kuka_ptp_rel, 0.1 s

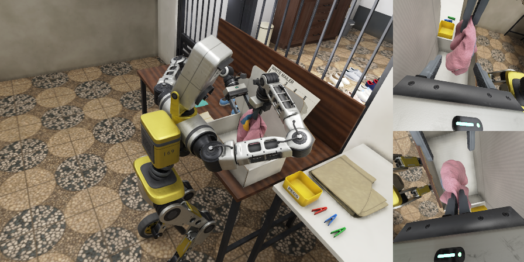R joints 113 34 -80 108 113 -95 -12, 374 -71 1079, 8 16 -98, 100 0 9, 5. L joints 90 53 -77 118 123 -49 -31, 378 24 1054, 0 -85 -53, -100 -1 0, 76. Torso joints 345. Base. Camera -413 -787 1824, 42 64 -64, 87 -49 8

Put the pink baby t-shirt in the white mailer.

R: PTP_REL {A1 0.04, A2 -0.09, A3 0.00, A4 -0.06, A5 0.02, A6 -0.03, A7 0.04}
R: GRIP(2.5)
L: PTP_REL {A1 -1.11, A2 1.11, A3 -1.63, A4 0.47, A5 -0.11, A6 1.24, A7 -2.26}
L: GRIP(79.9)
